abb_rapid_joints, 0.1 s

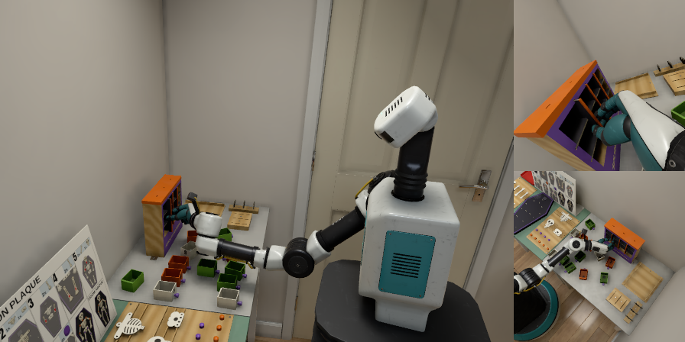R joints 40 -6 57 -64 -43 138, 744 -250 138, 91 7 -40, 9 -99 4, 0, tips 15 38 124, 23 52 125, 6 52 124, -10 43 56, -22 42 51. Torso joints 315. Base. Camera 133 800 831, 25 -89 -39, -96 -29 5
MoveAbsJ [40.1,-5.8,56.6,-64.5,-42.7,138.0], vmax, fine, tool0;
g_MoveTo 0.0;
Set_thumb [15.0,38.5,123.8];
Set_index [23.4,51.9,125.2];
Set_middle [5.6,51.7,124.2];
Set_ring [-9.8,43.3,55.7];
Set_little [-21.9,41.7,50.9];
Set_torso [314.8];
Set_base [0.0,0.0,0.0];

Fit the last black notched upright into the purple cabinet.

MoveAbsJ [42.3,-5.7,52.7,-65.8,-41.9,140.3], vmax, fine, tool0;
Set_thumb [16.9,50.0,119.8];
Set_index [21.7,46.5,123.0];
Set_middle [5.6,48.7,123.2];
Set_ring [-9.9,43.6,55.5];
Set_little [-21.5,41.7,50.9];
Set_base [-0.3,-0.1,0.0];
